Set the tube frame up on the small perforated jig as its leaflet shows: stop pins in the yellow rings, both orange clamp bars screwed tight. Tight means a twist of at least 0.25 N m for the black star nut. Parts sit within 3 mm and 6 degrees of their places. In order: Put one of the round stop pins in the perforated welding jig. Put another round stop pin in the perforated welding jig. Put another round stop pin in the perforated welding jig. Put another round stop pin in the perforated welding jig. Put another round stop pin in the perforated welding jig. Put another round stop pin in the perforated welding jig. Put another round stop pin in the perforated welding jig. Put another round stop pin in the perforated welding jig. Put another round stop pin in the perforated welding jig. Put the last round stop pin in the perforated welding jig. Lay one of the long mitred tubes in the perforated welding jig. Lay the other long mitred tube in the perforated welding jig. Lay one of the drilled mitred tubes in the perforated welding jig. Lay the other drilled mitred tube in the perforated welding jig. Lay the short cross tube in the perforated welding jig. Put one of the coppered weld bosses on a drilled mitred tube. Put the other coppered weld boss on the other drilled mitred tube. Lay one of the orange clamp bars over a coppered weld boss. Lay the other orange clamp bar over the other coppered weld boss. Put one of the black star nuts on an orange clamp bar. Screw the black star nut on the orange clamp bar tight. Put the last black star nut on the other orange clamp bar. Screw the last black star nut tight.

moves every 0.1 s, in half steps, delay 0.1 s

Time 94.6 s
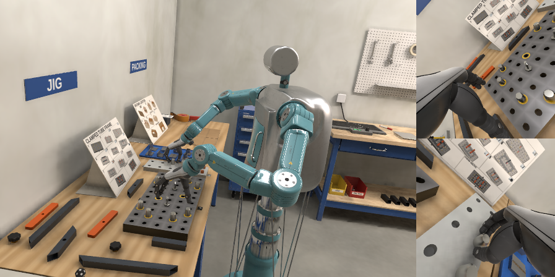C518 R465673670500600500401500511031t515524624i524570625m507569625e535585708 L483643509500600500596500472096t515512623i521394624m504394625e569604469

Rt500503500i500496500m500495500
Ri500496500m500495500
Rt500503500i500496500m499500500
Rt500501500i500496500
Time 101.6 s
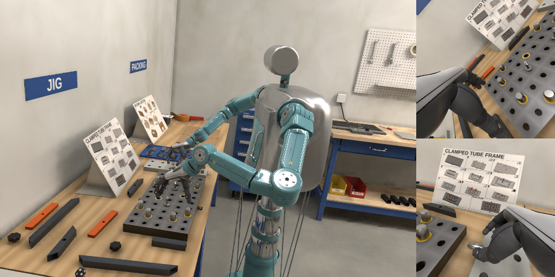C518 R467668649483581444402490515020t515523624i515572625m507544574e547595712 L483643509500600500596500472096t515512623i521394624m504394625e569604469

R500512500t500507499i500494499m500500498
R500512500t501512498i501489498m500500497
R500512500t500498500i500500501m500500501
R500510500498498501500
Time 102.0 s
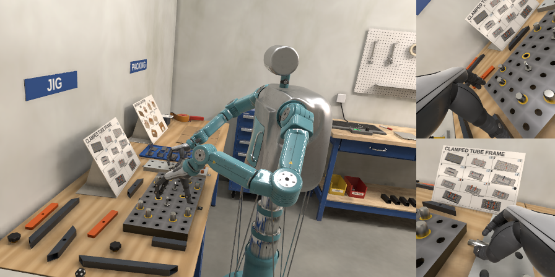C518 R467671649483581444402490515011t516529623i516566624m507544572e547597711 L483643509500600500596500472096t515512623i521394624m504394625e569604469

R500510500i499505501
R500512500500500500500
R500512500
R500512500
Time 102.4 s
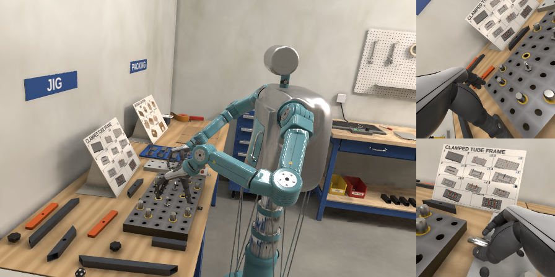C518 R467673649483580443402490515018t515524624i515570625m507544574e548599710 L483643509500600500596500472096t515512623i521394624m504394625e569604469

R500510500
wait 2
Rt500501500i500499500
Rt500505500i500496500
hold
